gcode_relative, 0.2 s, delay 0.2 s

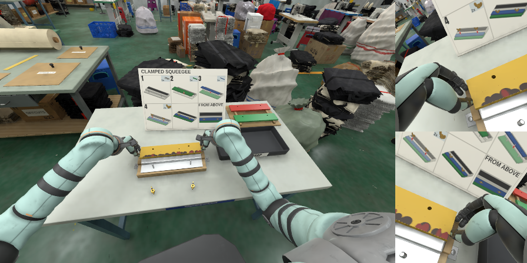R 483 -189 64, 1 34 -94, 92 -36 -12, 14, tips 12 27 104, 17 54 105, 3 52 105. L 533 74 66, -12 -32 -94, -99 0 12, 14, tips 13 -26 104, 18 -52 105, 4 -53 105. Base. Camera 141 -28 565, 63 -25 -73, -32 -95 4

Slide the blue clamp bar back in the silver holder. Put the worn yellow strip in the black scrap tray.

T1 G91 G1 X-0.9 Y-7.1 Z0.2 A0.0 B0.0 C0.0 S14.6
T1 M100 (index) -0.3 -1.0 0.0
T2 G91 G1 X1.3 Y7.3 Z0.2 A0.0 B0.0 C0.0 S16.3
